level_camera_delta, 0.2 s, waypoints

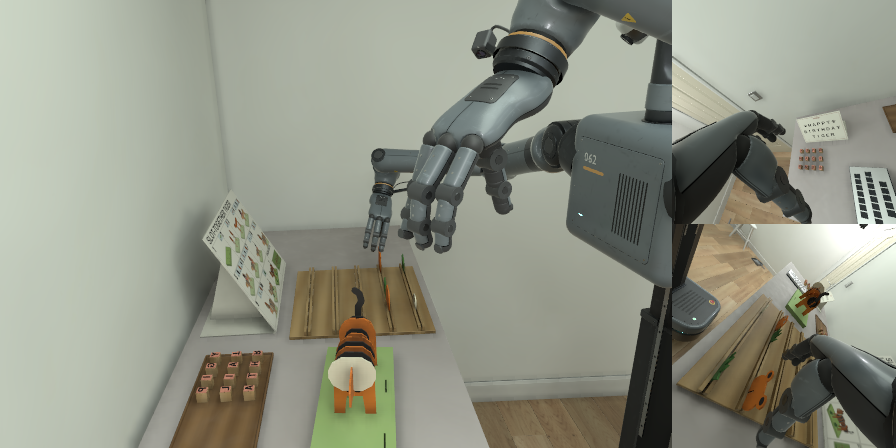R 102 588 1467, -21 98 0, -13 -3 -99, 96, tips 17 -13 122, 29 104 124, 6 107 124, -18 107 121. L 114 169 479, 0 100 0, 83 0 56, 96, tips 17 13 122, 29 -106 123, 6 -107 125, -18 -107 121. Base. Camera 701, -2 34 94, 100 4 0

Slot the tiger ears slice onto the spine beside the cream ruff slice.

R500504499500499500481t500515502i499489501m500487500r501487500 L500500500 B500500500
